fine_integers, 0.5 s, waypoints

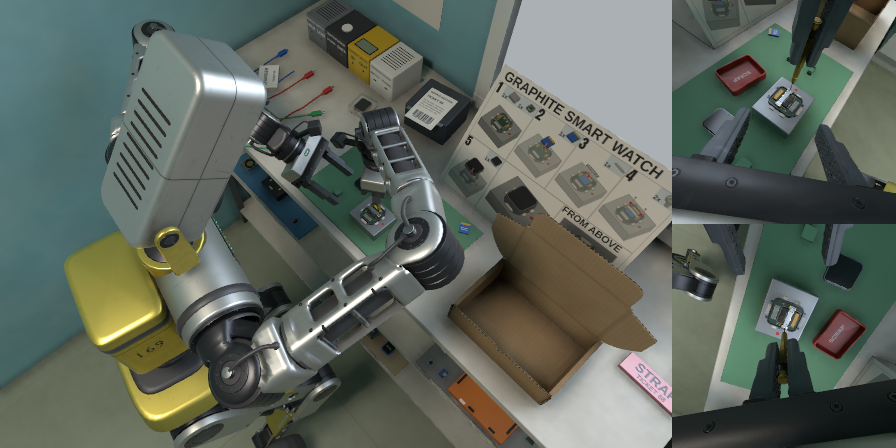R 432 20 125, 0 0 -100, 72 70 0, 8. L 385 96 104, 47 -63 -62, -80 -59 0, 70. Base. Camera 90 -458 1017, 22 45 -86, 85 -52 -5
43179,2016,12526,12237,28884,-45,845,38515,9565,10396,22481,-11375,10983,6957,0,0,0

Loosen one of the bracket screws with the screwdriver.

43245,1741,12526,-4377,31136,-39,4,38531,9565,10340,22528,-11204,11023,6957,-18,-1,-1
